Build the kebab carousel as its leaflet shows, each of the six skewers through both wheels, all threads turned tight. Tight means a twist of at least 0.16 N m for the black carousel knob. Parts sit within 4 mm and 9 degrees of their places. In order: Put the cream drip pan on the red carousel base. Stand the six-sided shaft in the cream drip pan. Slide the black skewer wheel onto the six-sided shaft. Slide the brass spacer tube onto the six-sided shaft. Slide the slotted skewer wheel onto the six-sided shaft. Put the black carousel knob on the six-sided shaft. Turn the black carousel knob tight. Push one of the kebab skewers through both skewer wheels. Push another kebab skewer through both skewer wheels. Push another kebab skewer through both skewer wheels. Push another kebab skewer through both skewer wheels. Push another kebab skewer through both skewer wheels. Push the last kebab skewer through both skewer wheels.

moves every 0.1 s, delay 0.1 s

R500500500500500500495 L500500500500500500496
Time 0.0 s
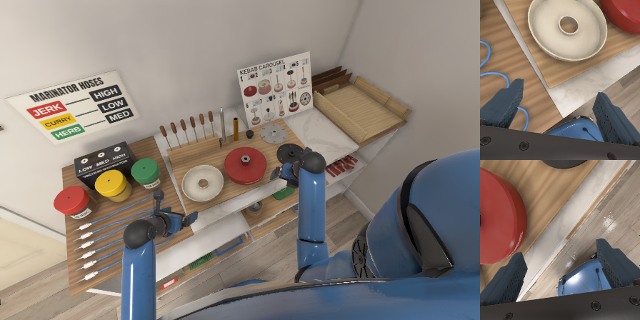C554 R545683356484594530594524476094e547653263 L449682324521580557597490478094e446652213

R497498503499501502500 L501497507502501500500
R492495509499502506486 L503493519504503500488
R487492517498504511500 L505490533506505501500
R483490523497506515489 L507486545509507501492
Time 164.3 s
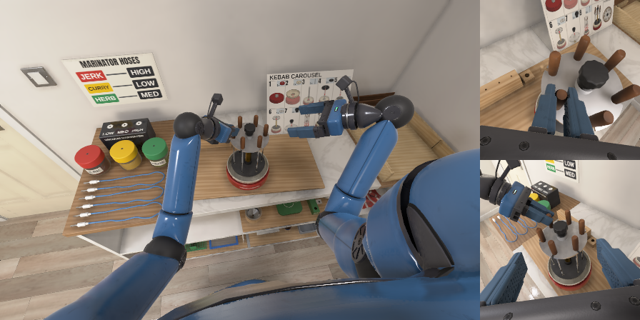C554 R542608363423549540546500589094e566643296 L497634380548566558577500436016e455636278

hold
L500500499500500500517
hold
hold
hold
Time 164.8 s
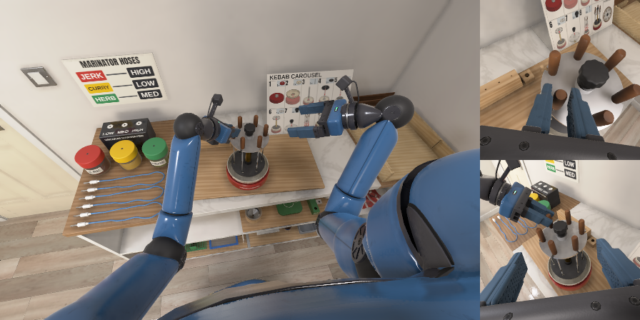C554 R542608363423549540546500589094e566643296 L497634379548566558577500436031e455636278

hold
hold
L499489498
L496479495500500500505
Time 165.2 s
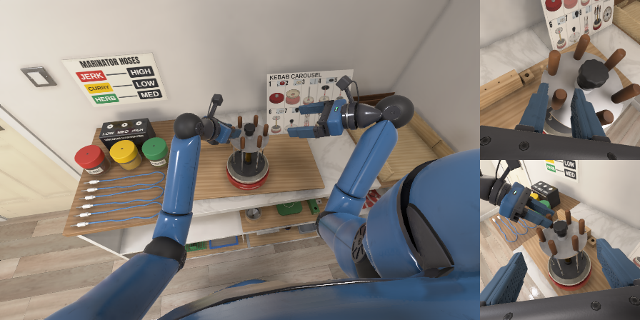C554 R542608363423549540546500589094e566643296 L497634379548566558577500436033e455636278

L490471488500500499500
L484469480501500499517
L478476472501500499500
L473485466501500498511
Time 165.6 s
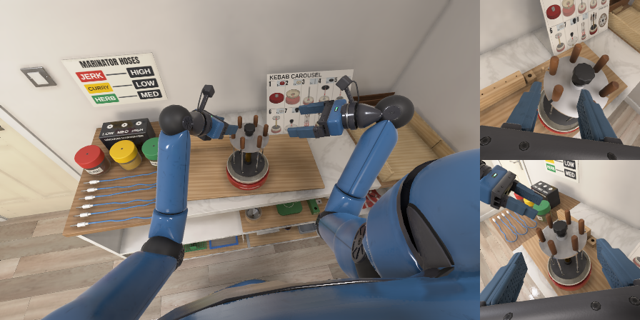C554 R542608363422549540546500589094e566643296 L491622373549564559577500436050e453636279

L471490464502500498500
L472492465502501499505
L479494473501501499500
L486496482
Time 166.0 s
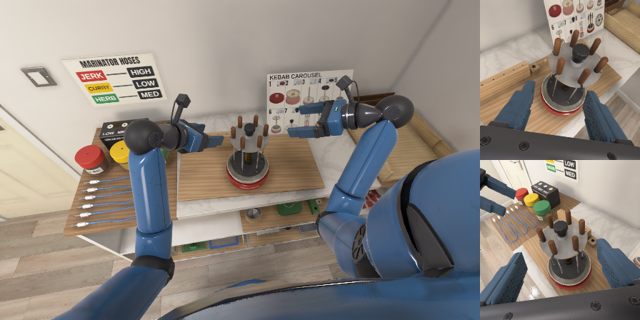C554 R542608363422549540546500589094e566643296 L480618360550562561577500436066e448641271

L493498491
hold
hold
hold
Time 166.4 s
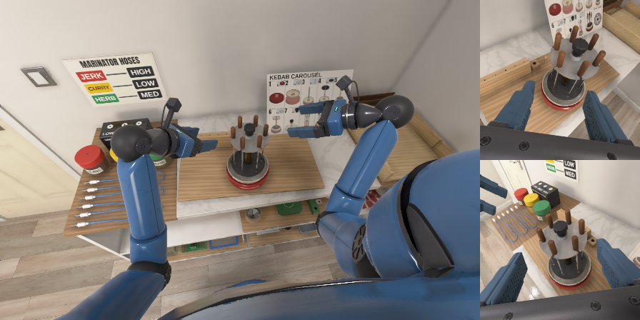C554 R542608363423549540546500589094e566643296 L476616355551561560577500436066e445642269

L500500499
hold
hold
hold
hold
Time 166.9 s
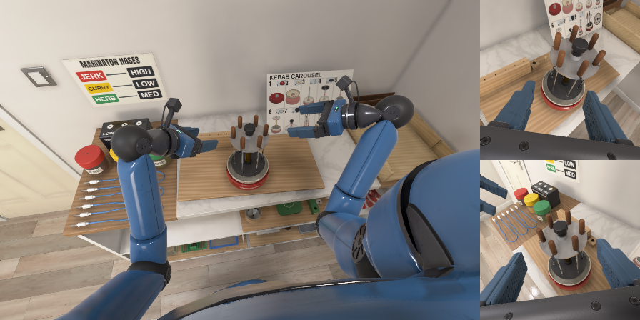C554 R542608363423549540546500589094e566643296 L476617355551562560577500436066e446642269

hold
hold
hold
hold
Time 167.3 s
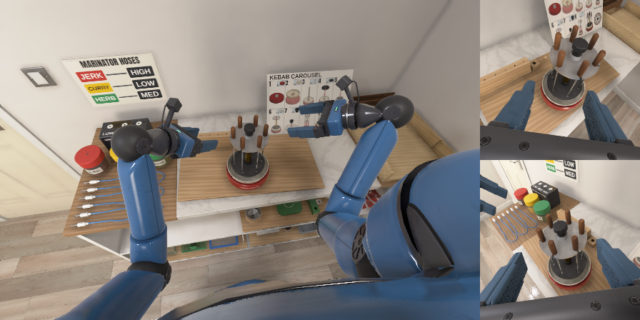C554 R542608363423549540546500589094e566643296 L476617355551562560577500436066e445642269

hold
hold
hold
hold
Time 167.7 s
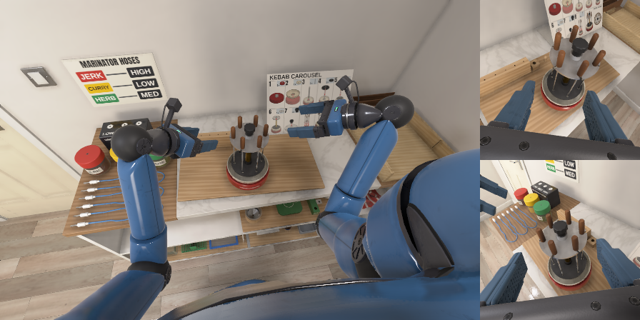C554 R542608363423549540546500589094e566643296 L476617355551562560577500436066e445642269

done
